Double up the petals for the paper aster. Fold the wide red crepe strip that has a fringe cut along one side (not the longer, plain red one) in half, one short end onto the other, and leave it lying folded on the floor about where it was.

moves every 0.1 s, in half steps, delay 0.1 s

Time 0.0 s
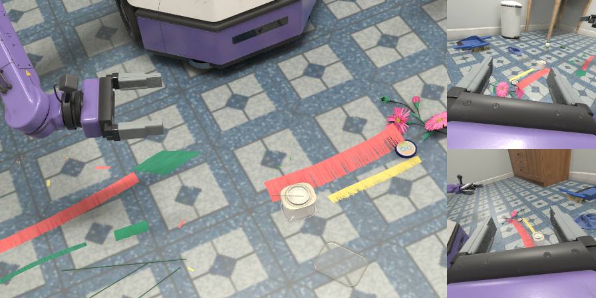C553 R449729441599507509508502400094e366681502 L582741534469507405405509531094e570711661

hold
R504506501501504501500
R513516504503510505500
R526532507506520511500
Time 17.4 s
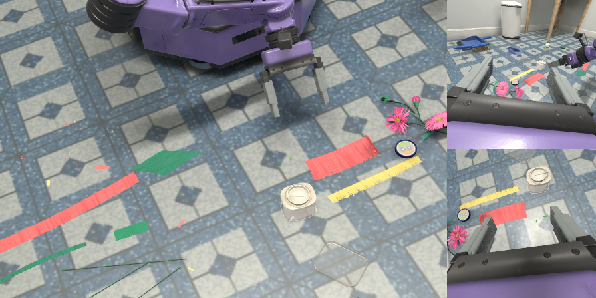C553 R510780475520569430404500472094e430706482 L582741534469507405405509531094e570712661

hold
hold
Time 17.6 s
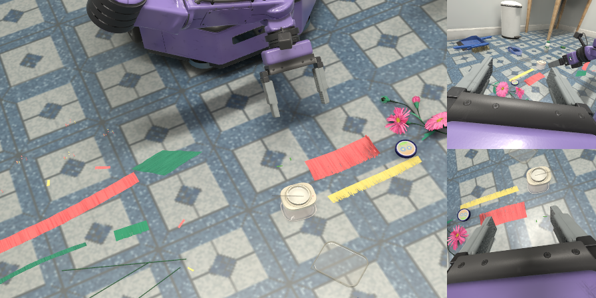C553 R510780475520569430404500472094e430706482 L582741534469507405405509531094e570712661

hold
hold
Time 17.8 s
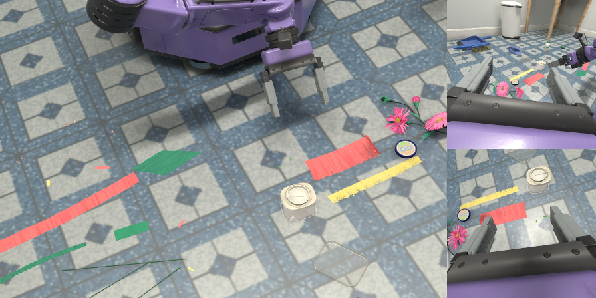C553 R510780475520569430404500472094e430706482 L582741534469507405405509531094e570712661

done
